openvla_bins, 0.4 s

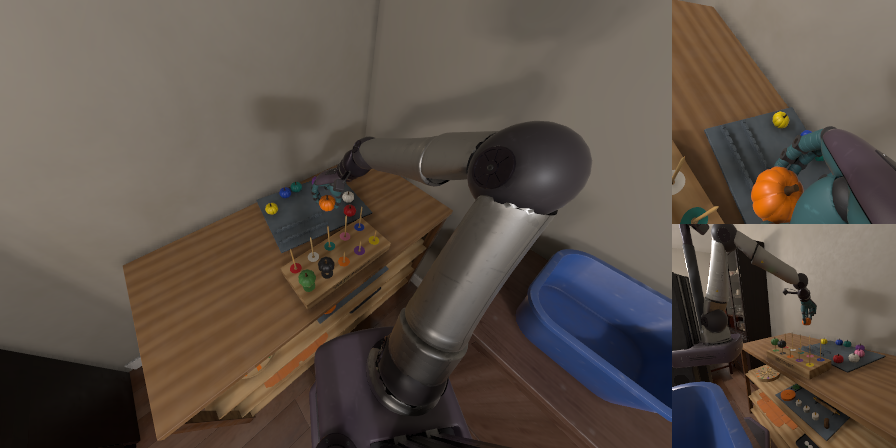R -28 -73 732, 0 63 77, -88 -37 30, 49, tips 15 14 124, 24 78 126, 6 78 126, -10 42 56, -22 42 51. Base. Head -8 50. Camera 759, 0 -64 -77

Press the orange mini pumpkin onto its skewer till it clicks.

155 190 122 129 124 123 92 129 128 128 128 128 128 128 128 128 128 129 128 128 128 128 128 128 128 128 128
